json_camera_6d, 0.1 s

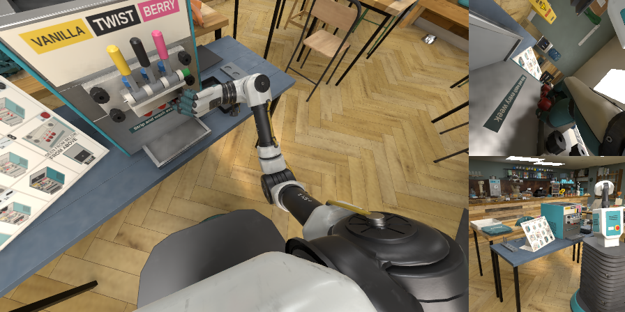R -175 -172 458, -95 -32 1, -29 85 -44, 9, tips 24 31 123, 17 65 126, 6 45 63, -10 43 56, -22 41 51. Base. Head -20 52. Camera 1245, 7 -45 -89
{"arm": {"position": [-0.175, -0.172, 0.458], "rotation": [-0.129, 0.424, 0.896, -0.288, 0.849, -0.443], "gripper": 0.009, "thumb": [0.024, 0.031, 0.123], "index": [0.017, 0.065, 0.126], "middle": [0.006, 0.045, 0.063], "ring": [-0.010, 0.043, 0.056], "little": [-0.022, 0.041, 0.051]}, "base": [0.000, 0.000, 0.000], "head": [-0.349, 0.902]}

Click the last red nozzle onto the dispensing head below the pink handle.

{"arm": {"position": [-0.176, -0.175, 0.454], "rotation": [-0.131, 0.424, 0.896, -0.288, 0.848, -0.444], "gripper": 0.000, "thumb": [0.021, 0.059, 0.113], "index": [0.020, 0.035, 0.113], "middle": [0.006, 0.045, 0.063], "ring": [-0.011, 0.043, 0.057], "little": [-0.022, 0.042, 0.050]}, "base": [0.000, 0.000, 0.000], "head": [-0.350, 0.902]}
